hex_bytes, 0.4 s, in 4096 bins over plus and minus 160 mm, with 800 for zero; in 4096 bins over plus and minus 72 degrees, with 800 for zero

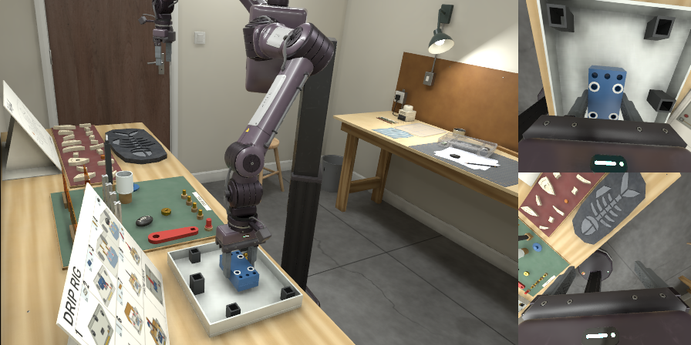R -363 262 1705, 0 100 0, 12 0 99, 110. L -2 611 837, 0 100 0, -88 0 -48, 54. Base. Camera 655, 3 39 92, 100 -8 0

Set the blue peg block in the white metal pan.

80080080080080080000080080587A8008008009A8800800800
